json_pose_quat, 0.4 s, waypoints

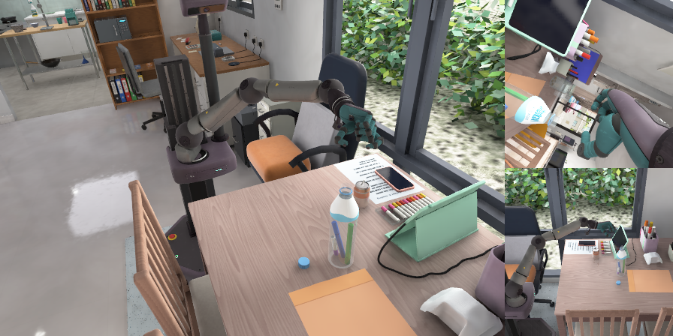R 736 357 334, 69 -66 -29, 69 73 -2, 29, tips 16 17 107, 16 77 107, 6 44 74, -10 40 66, -21 40 59. Camera 1396 -120 780, -82 24 -53, 33 94 -8
{"arm": {"position": [0.736, 0.357, 0.334], "rotation": [0.551, 0.292, 0.749, -0.226], "gripper": 0.029, "thumb": [0.016, 0.017, 0.107], "index": [0.016, 0.077, 0.107], "middle": [0.006, 0.044, 0.074], "ring": [-0.010, 0.040, 0.066], "little": [-0.021, 0.040, 0.059]}}

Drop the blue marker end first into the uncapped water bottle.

{"arm": {"position": [0.720, 0.372, 0.341], "rotation": [0.537, 0.296, 0.759, -0.221], "thumb": [0.015, 0.017, 0.107], "middle": [0.006, 0.043, 0.074]}}
